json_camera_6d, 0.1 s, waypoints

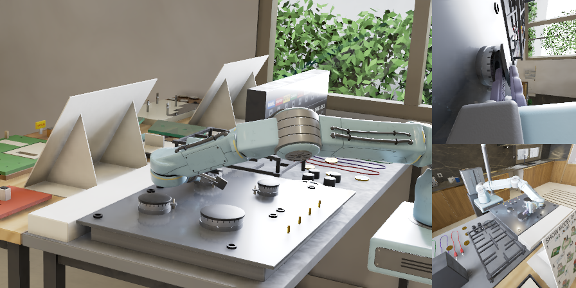R -31 67 1853, 41 7 91, 16 -99 0, 9. Base. Camera 585, 5 -97 -23
{"arm": {"position": [-0.031, 0.067, 1.853], "rotation": [-0.897, -0.148, 0.417, 0.164, -0.987, 0.001], "gripper": 0.009}, "base": [0.000, 0.000, 0.000]}

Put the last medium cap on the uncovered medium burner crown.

{"arm": {"position": [-0.031, 0.067, 1.853], "rotation": [-0.897, -0.147, 0.418, 0.165, -0.986, 0.009], "gripper": 0.026}, "base": [0.000, 0.000, 0.000]}
